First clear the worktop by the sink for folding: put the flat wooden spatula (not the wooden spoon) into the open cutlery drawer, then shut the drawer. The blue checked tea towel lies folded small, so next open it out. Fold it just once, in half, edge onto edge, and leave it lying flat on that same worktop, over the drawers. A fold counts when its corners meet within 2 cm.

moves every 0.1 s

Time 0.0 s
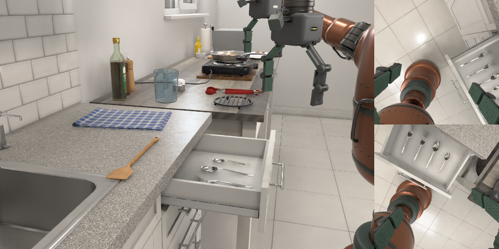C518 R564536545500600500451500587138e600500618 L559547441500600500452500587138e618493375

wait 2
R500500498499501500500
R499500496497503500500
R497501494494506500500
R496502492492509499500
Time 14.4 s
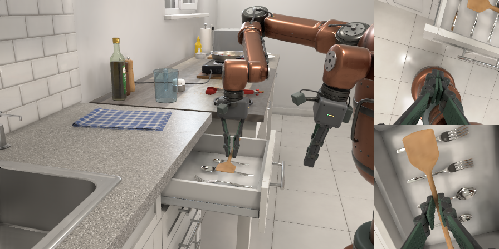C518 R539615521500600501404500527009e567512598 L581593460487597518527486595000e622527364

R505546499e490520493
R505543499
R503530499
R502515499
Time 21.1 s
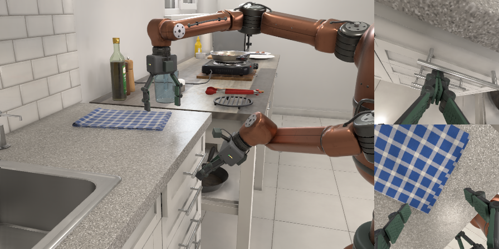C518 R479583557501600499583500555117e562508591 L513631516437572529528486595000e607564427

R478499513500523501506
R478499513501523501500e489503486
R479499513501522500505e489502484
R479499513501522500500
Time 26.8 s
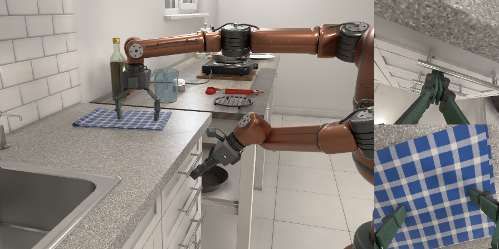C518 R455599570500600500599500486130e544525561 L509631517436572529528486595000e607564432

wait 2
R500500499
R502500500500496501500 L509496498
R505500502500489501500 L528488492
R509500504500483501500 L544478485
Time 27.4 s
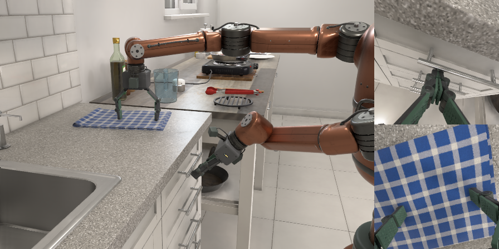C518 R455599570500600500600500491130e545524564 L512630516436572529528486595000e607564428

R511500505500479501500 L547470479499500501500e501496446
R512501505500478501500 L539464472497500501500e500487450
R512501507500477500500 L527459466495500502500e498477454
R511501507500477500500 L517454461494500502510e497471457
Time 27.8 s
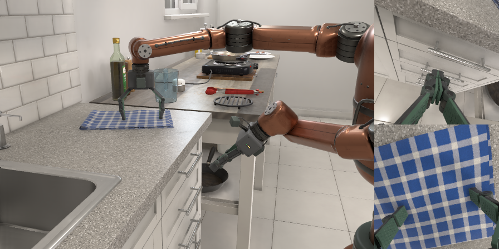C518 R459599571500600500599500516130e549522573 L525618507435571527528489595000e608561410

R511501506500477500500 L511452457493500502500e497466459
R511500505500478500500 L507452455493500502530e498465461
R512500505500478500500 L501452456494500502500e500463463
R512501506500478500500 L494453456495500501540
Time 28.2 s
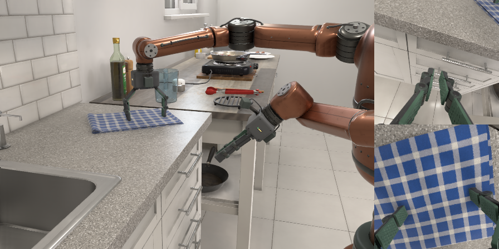C518 R463599573500600500591500542130e552521579 L528602492432570522528498596019e607550396

R512501506500477500500 L486453455
R512501506500477500500 L480455455
R511500506500477500500 L477456455
R511501506500478500500 L480462463e507470477
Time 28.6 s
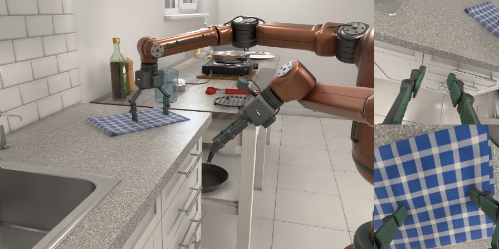C518 R467599575500600501576500565130e555519585 L522586477432571520528500596050e609538385

R511501506500478500500 L488476477e504480487
R512501505500478500500 L495489490500499501500e502489494
R512501506500478500500 Le500498499
R512501506500477500500
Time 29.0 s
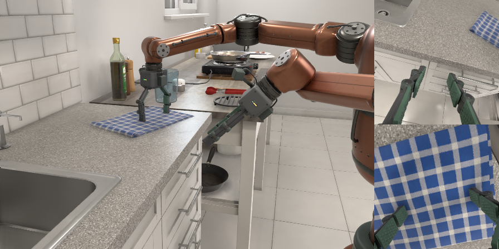C518 R471599577499600501557500582130e559518589 L519580471432571520528500596050e610533381

R512501506500477500500 L500500500500500500500
R512501505500477500500
R512501506500478500500
R510500505500481499506
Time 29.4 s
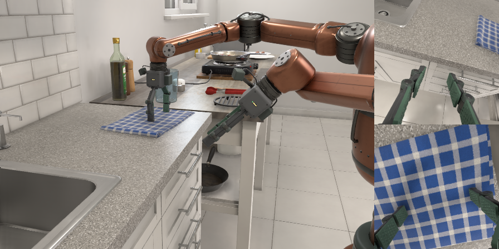C518 R474599579499600500535500593130e562516594 L519580471432571520528500596050e610533381

R506498503500488499500
R503493502500495499490
R503483501e505488502
R506478503500505500469e507487505
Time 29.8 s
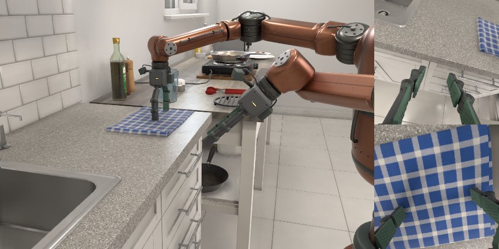C518 R476597580500600500522500597131e564514595 L518580471432571520528500596050e610533381

R513479505500512500500e512485510
R518486508500518500467e516487514
R521489510499521500500e519484516
R523491511499522500470
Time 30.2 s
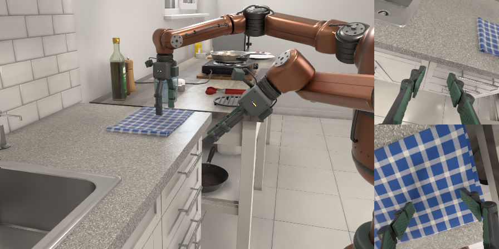C518 R481591583499600501539500592096e569509599 L518580471432571520528500596050e610533381

R524491511499523500500
R524492511500523500473
R523492511500523499500
R523492511500522499475
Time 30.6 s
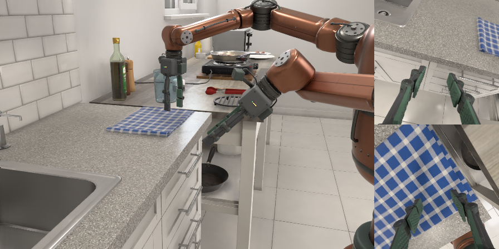C518 R489589586499600501563500578060e576504604 L519580471432571520528500596050e610533381

R523491511499522500500
R524491510499522500500
R524491511499523500500
R520493509500519499500
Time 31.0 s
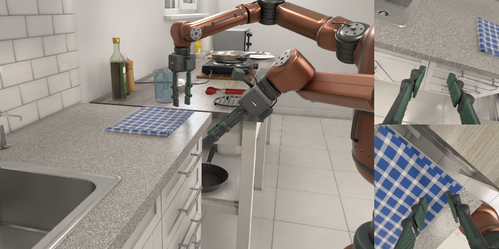C518 R498586590499600500582501558044e584498608 L519580471432571520528500596050e610533381

R512495506500512499500
hold
hold
hold
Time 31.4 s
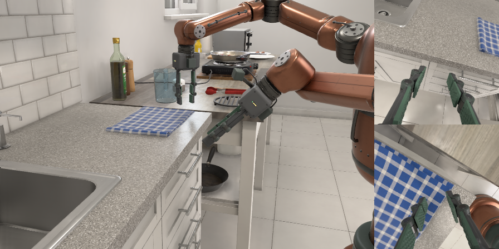C518 R500585592499600500587500549044e586497609 L519580471432571520528500596050e610533381

R498513499500500500500
R496524498
R496527498
R497519499500501500500
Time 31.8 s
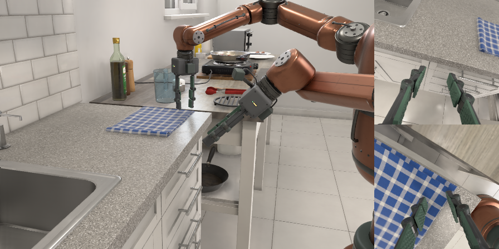C518 R499591591500600500587500549044e584499608 L519580471432571520528500596050e610533381

R499508500
hold
hold
hold
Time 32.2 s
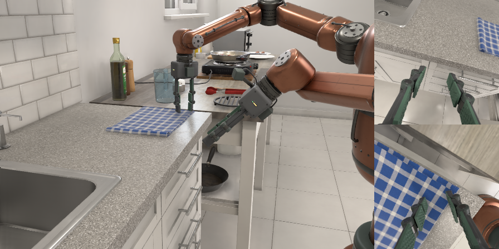C518 R499593591500600500588500548044e583500608 L519580471432571520528500596050e610533381

hold
hold
R501502500
R500504500
R500504500
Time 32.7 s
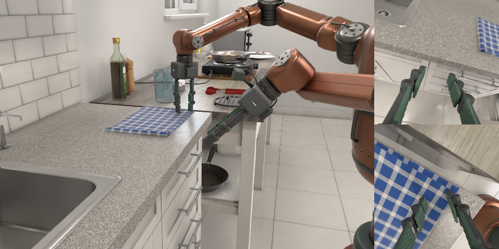C518 R499594591500600500588500548044e583500608 L519580471432571520528500596050e610533381

hold
hold
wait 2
R500501499500500500491
R499501498500500500482
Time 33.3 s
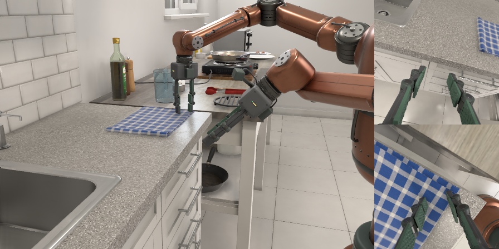C518 R499594591500600500588500548044e583500608 L519580471432571520528500596050e610533381

R498501498
R497500498500500500490
R496500498500500500490
R496500497500499501490
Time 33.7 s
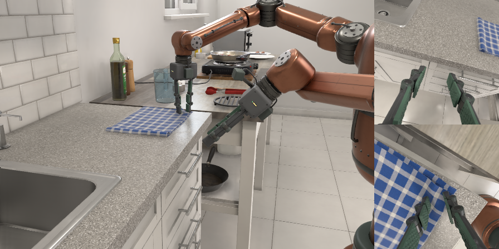C518 R498594591500600500588499548030e582501608 L519580471432571520528500596050e610533381

R496500497500499501490
R497500498500500501490
R497500498499500500490
R497500498499500500491
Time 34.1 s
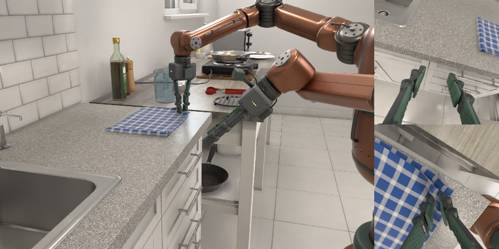C518 R497594590500600501588500548014e581501607 L519580471432571520528500596050e610533381

R498500498500500500495
hold
hold
hold
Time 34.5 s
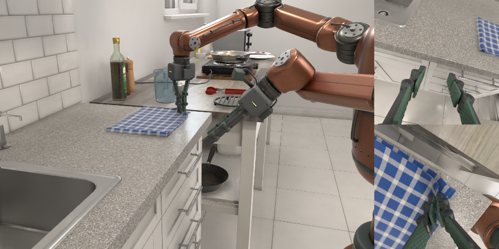C518 R496594590500600500588500548003e580502607 L519580471432571520528500596050e610533381

hold
R493480492499495501500 L498499493500500500497
R486460484499489502500 L497499487500500500495
R479444477499485503500 L495499481
R479441474500484503500 L495499480
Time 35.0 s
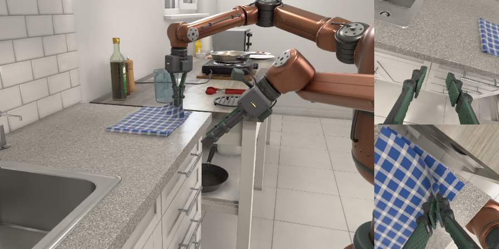C518 R493587587498600499584502555002e580501606 L518580469432571520528500596045e611532379

R478442474500484503500 L495499481
R478445473500484503500 L495499482
R477449469500484503500 L495498482
R476453464500484503500e475501478 L495498480500500500496
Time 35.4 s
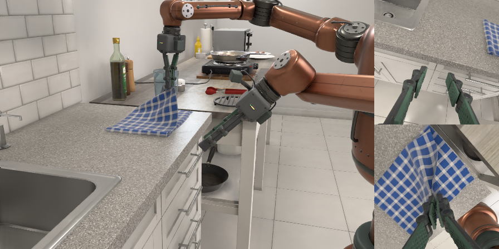C518 R484565576494600498570505572002e574501602 L516580461432571520528500596045e613532376

R475458459500484503500 L495498480
R474462455500484503500 L495499481500500500495
R474467451500484503500 L495499481
R474471448501484503500 L495498481
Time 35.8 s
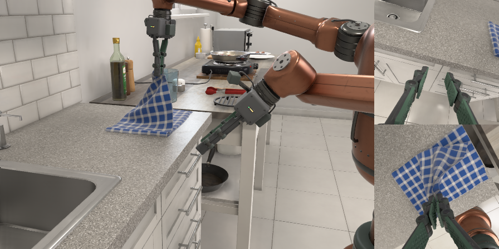C518 R475551561492600496554508584002e564502592 L514579455432571520528500596040e615531372

R473473445501484504500 L495498481
R474474444501484504500 L495498481500500500497
R475477444501484504500 L495499481
R476482444501484504500 L495499482
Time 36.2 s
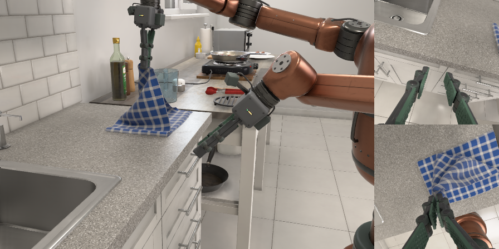C518 R465542542489599495537509593002e553503576 L512579448432571520528500596037e617531369

R479490443501484504500e480495454 L495498481
R481498442501485504500e484499457 L495498481500500500497
R485506441501485505500e486502463 L495498481
R488513440501484505500 L495498481
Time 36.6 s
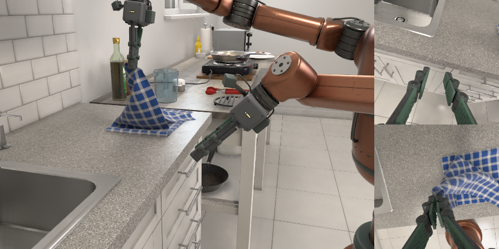C518 R458541522486599494518508598002e546502560 L510578442432571520528500596034e619530367

R490520440501484505500 L495499481
R491524440502484505500 L495499481500500500497
R492527441502485504500 L495499482e505494494
R494530442502484504500 L495498481
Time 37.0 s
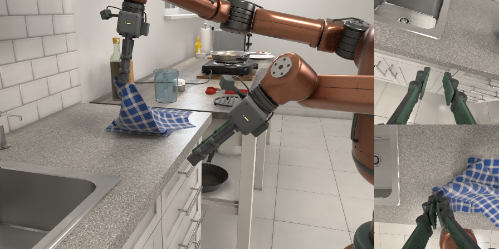C518 R455548501482598493499507600002e542506548 L508578435432571520528500596031e621529364

R497534445501484504500 L495498481
R500538449502484504500 L495498481
R503542452502484504500 L495498482
R505546455502484504500e496520483 L495498482
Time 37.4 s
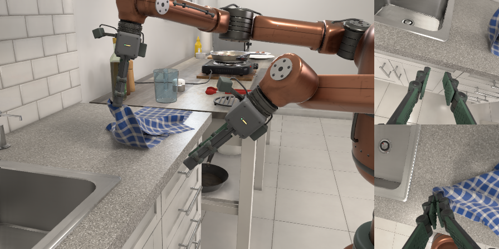C518 R454561483480598492479504598002e540513538 L506578429432571520528500596031e623527363

R507549457502484504500 L497499487
R508551459502485504500
R509552460502484504500
R508550462502485503500
